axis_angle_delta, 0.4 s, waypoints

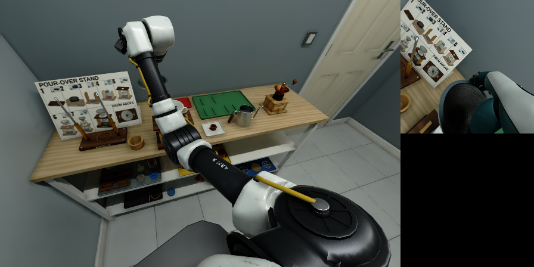R 649 -212 334, 6 2 -100, 100 0 6, 96, tips 15 -20 119, 21 111 121, 4 110 123, -13 109 120, -28 104 102. Base. Head -35 44. Camera 80 -52 630, 56 -41 -73, -57 -82 2

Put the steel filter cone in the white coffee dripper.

position: 0.4 0.3 -0.2; rotation: -0.28 0.96 0.03 0.6; thumb: -0.1 0.5 0.1; index: -0.1 -0.7 0.3; middle: 0.0 -0.4 0.1; ring: 0.1 -0.3 0.1
base: -3.6 0.1 -4.5
head: 0.1 0.0
